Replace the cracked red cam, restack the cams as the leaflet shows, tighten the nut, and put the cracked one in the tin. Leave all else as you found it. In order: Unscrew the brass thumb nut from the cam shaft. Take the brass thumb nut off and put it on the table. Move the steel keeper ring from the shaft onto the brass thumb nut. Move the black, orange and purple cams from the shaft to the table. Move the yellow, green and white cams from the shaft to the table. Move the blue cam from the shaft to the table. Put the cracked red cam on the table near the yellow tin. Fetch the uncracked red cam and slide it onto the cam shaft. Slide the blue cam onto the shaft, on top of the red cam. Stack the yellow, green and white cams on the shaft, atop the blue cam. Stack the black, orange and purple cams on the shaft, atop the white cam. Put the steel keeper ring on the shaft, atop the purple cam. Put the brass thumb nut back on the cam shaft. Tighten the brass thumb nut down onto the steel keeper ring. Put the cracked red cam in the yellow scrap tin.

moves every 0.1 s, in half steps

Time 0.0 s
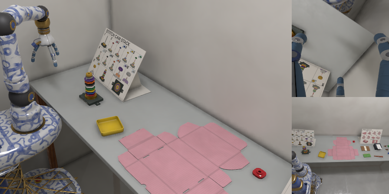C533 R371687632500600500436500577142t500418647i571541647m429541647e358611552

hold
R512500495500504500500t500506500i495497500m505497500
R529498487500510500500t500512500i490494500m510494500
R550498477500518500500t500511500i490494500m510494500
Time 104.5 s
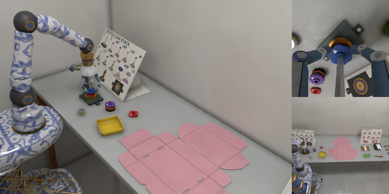C533 R428720610500600500557500582047t500469647i528515646m471516647e376613566

Rt500498500i502501500m498501500
Rt500498500i502502500m497502500
Rt500494500i505503500m495503500
Rt500490500i506504500m494504500
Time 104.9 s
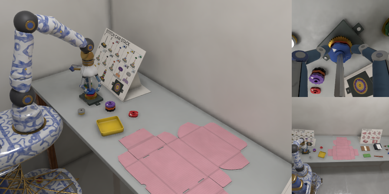C533 R428720610500600500557500582052t500467647i529517647m469517647e376613566

Rt500492500i506503500m496503500
Ri504502500
R500498500t500501500i501501500
R498488501t500501500
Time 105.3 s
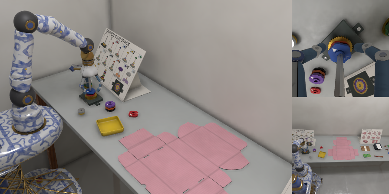C533 R428720610500600500557500582066t500458647i535520647m465521647e376613566

R496480507
R490484528
R482492555
R473498580
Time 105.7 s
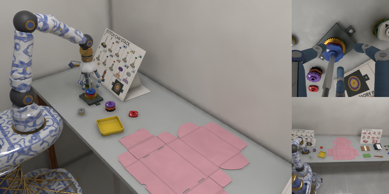C533 R426717617500600500557500582066t500459647i535520647m465521647e376614567

R471504594
R472508600
R473510594
R479510575
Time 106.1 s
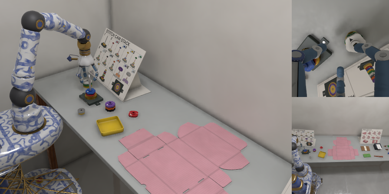C533 R419718638500600499557501582066t500459647i535520647m465521647e380617578

R487508552502500499500
R494504527
hold
hold
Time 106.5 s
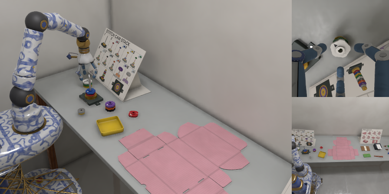C533 R418719645500600500557500582066t500459647i535520647m465521647e381619583

hold
R500520500
R500540500
R502552501
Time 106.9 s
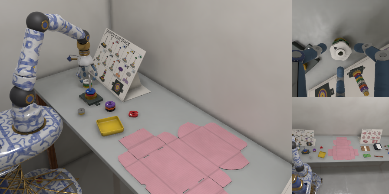C533 R418724645500600500557500582066t500459647i535520647m465521647e382620584

R500552500
R500542500
R501526498
R501512498
